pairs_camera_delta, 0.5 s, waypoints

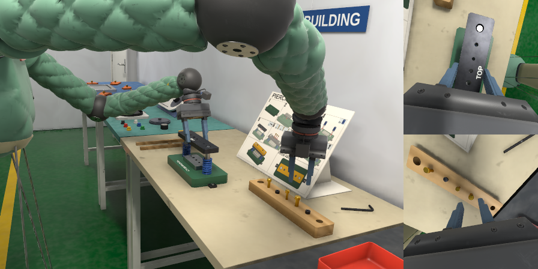R 260 116 933, -1 94 34, 94 13 -32, 34. L -17 14 1221, 12 99 -11, -91 7 -41, 56. Base. Camera 1315, 4 -96 -26

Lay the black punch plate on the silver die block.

R: position x=+0 y=+0 z=+0 | L: position x=-1 y=+9 z=+3 rotation rx=+0.2 ry=-0.1 rz=-0.4 grip=-10 | base forward=+0 left=+0 turn_left=+0.0
